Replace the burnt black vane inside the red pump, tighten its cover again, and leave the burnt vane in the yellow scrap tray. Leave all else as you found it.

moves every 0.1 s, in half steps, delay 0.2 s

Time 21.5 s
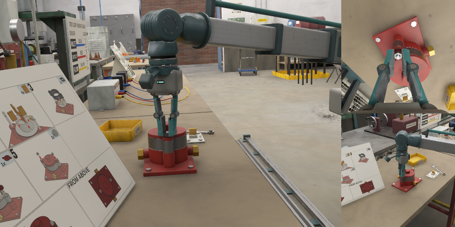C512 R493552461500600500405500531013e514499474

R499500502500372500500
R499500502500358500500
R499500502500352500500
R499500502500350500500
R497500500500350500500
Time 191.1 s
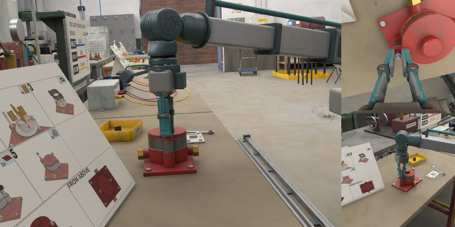C512 R493552461500600500544500590012e514499474

R500500500500648500500
R500500500500650500500
R500500500500650500500
R500500500500650500500
R500500500500650500500
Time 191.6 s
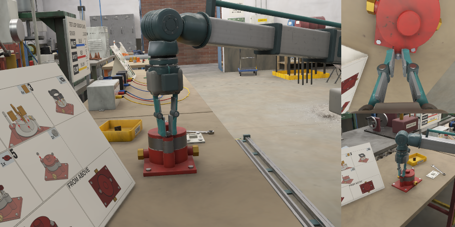C512 R493552461499600500599501511012e514499474

R500500500500650500500
R498500499500650500500
R498500499500650500500
R497500500500650500500
R497500500499650502500
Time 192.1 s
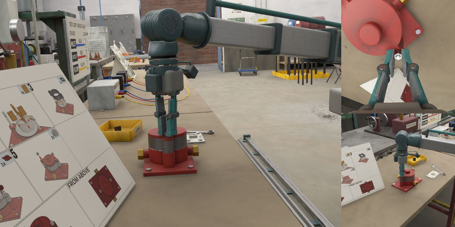C512 R493552461500600500560501420012e514499474

R499500502499650502500
R499500502499650502500
R499500502500650500500
R499500502500650500500
R499500502500650500500
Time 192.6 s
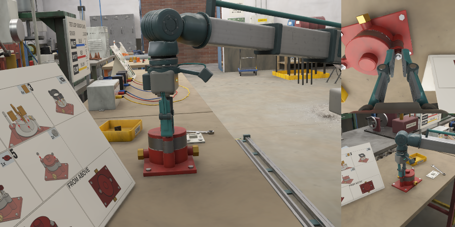C512 R493552461500600500463500407012e514499474

R499500502500650500500
R499500502500650500500
R499500502500648500500
R499500502500636500500
R499500502500620500500
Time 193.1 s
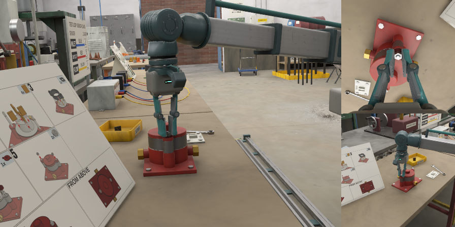C512 R493552461500600500401500484012e514499474

R500500503502594501500
R500500503502568501510
R500500503500540500509
R500500503500522500500
R500500500
